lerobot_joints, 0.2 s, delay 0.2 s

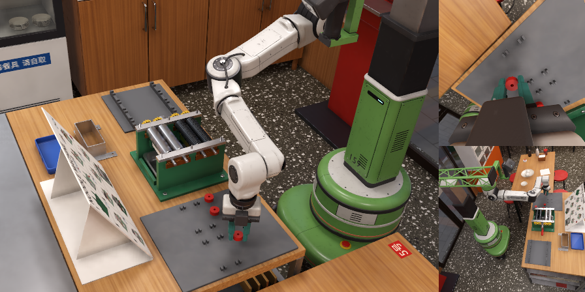R joints -4 75 -98 83 76 -81 28, 790 384 880, 0 0 -100, 87 -48 0, 26. Torso joints 464. Base. Camera 1356 1221 1953, -40 -68 -61, -89 46 6
{"j1.pos": -3.9, "j2.pos": 75.4, "j3.pos": -97.9, "j4.pos": 83.2, "j5.pos": 76.2, "j6.pos": -80.7, "j7.pos": 28.3, "grip.pos": 28, "t1.pos": 463.7, "forward.pos": 0.0, "left.pos": 0.0, "turn_left.pos": 0.0}

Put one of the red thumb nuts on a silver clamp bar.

{"j1.pos": 5.1, "j2.pos": 83.3, "j3.pos": -93.9, "j4.pos": 94.9, "j5.pos": 82.9, "j6.pos": -86.3, "j7.pos": 15.0, "grip.pos": 0, "t1.pos": 462.8, "forward.pos": 0.1, "left.pos": 0.2, "turn_left.pos": 0.0}
